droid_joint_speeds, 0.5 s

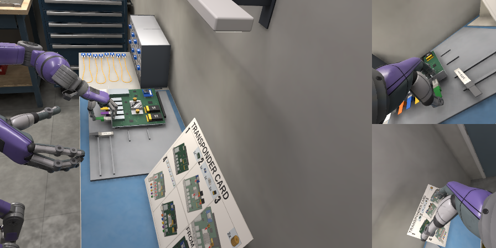R joints 38 74 41 139 -115 95 -42, 422 -356 414, 86 43 -27, 35 -89 -30, 96, tips 15 -12 123, 21 106 124, 4 106 125, -13 107 122. L joints 76 55 -63 125 29 -77 65, 506 169 51, 12 -1 -99, -99 2 -12, 59, tips 15 -8 124, 24 -82 125, 6 -82 125, -10 -40 66. Torso joints 440. Base. Camera 487 -845 815, 28 74 -61, 96 -27 11

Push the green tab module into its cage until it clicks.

[0.00, 0.00, -0.01, 0.00, 0.00, -0.01, 0.00, 0.00, 0.000, 0.000, 0.000, 0.000, 0.000, 0.000, 0.000, 0.000, 0.000, 0.000, 0.000, 0.000, 0.02, -0.01, 0.00, -0.02, 0.04, -0.02, -0.03, 0.38, -0.001, 0.040, 0.007, 0.002, -0.036, 0.002, 0.000, -0.035, 0.007, 0.000, 0.000, 0.000, 0.000, 0.000, 0.000, 0.000]
